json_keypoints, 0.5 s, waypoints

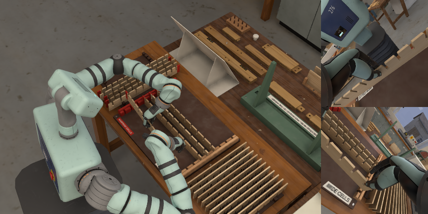R 409 -122 147, 0 0 -100, 98 17 0, 20, tips 12 23 105, 18 56 106, 4 56 105. L 387 68 125, -5 2 -100, 99 16 -5, 2, tips 12 -32 104, 17 -45 106, 4 -47 105. Base. Camera -51 -904 1585, 28 55 -78, 89 -46 0
{"right": {"points": [409.0, -122.9, 267.0, 389.2, -125.9, 147.1, 428.5, -119.0, 147.0], "thumb": [12.1, 23.3, 104.9], "index": [18.0, 56.1, 105.7], "middle": [3.6, 55.6, 105.0]}, "left": {"points": [393.1, 65.9, 245.1, 397.6, 69.7, 124.8, 376.3, 66.2, 125.8], "thumb": [11.9, -32.1, 104.4], "index": [17.5, -45.4, 105.9], "middle": [3.8, -47.3, 104.9]}, "base": [0.0, 0.0, 0.000]}

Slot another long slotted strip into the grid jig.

{"right": {"points": [409.3, -122.5, 235.5, 389.5, -125.6, 115.6, 428.7, -118.8, 115.5], "thumb": [12.2, 22.6, 104.5], "index": [17.9, 56.9, 105.7], "middle": [3.8, 55.2, 105.0]}, "left": {"points": [382.5, 47.0, 209.6, 386.7, 50.8, 89.3, 367.3, 46.0, 90.2], "thumb": [13.6, -43.2, 101.3], "index": [17.1, -37.5, 102.7], "middle": [3.9, -44.0, 103.4]}, "base": [0.1, -0.1, 0.000]}
